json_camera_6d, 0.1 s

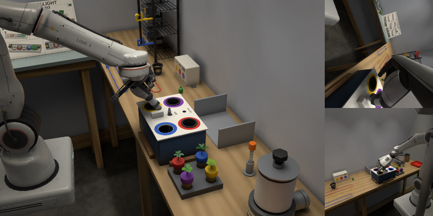R -42 -27 1302, 49 56 67, -51 -44 74, 43, tips 21 22 177, 21 111 178, 8 62 105, -14 57 93, -30 57 83. Base. Camera 800, -3 -85 -52
{"arm": {"position": [-0.042, -0.027, 1.302], "rotation": [-0.709, 0.701, -0.073, -0.511, -0.440, 0.739], "gripper": 0.043, "thumb": [0.021, 0.022, 0.177], "index": [0.021, 0.111, 0.178], "middle": [0.008, 0.062, 0.105], "ring": [-0.014, 0.057, 0.093], "little": [-0.030, 0.057, 0.083]}, "base": [0.000, 0.000, 0.000]}

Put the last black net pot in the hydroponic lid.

{"arm": {"position": [-0.043, -0.046, 1.303], "rotation": [-0.709, 0.701, -0.073, -0.511, -0.440, 0.738], "gripper": 0.045, "thumb": [0.021, 0.021, 0.177], "index": [0.021, 0.111, 0.178], "middle": [0.009, 0.062, 0.105], "ring": [-0.015, 0.057, 0.093], "little": [-0.030, 0.056, 0.084]}, "base": [0.000, 0.000, 0.000]}
